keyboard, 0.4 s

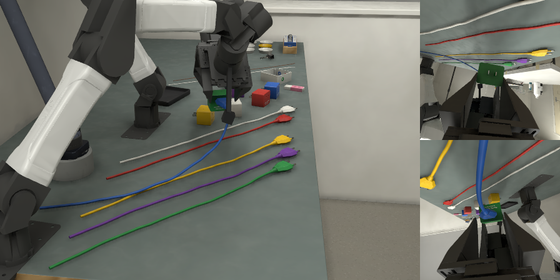R 28 371 1119, -13 64 76, -98 1 -17, 56. L 17 376 1175, 14 66 -74, 98 0 18, 49. Camera 1297, 0 39 92, 100 1 0

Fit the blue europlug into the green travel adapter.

R> d6 r38 s31 L> d8 f3 w25 q6 x10
